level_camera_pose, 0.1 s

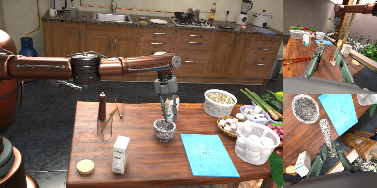R 199 638 984, 26 94 -22, 93 -30 -22, 24. L -264 661 1252, 91 7 -41, -42 5 -91, 44. Camera 873, 5 47 88, 99 -10 0
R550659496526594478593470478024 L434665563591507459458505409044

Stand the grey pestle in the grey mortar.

R551656500532592475594467500000
